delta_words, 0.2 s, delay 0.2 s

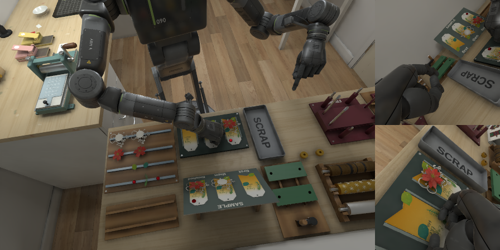R 27 742 366, -9 100 0, 100 9 4, 13, tips 18 26 106, 18 66 107, 6 43 74, -10 41 66, -21 39 60. L 358 585 515, -9 96 -26, 29 28 92, 0, tips 33 -78 94, 29 -110 122, 6 -40 64, -10 -38 59, -22 -38 55. Base. Camera 747, -8 86 50, 100 9 0

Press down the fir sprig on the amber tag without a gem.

R left 1 down 7 away 1 tipaway 0 open 2t500500500i499503502m500500500r500500499l501500499 L right 0t500500500i500500500m500500500r500500500l500500500 B500500500
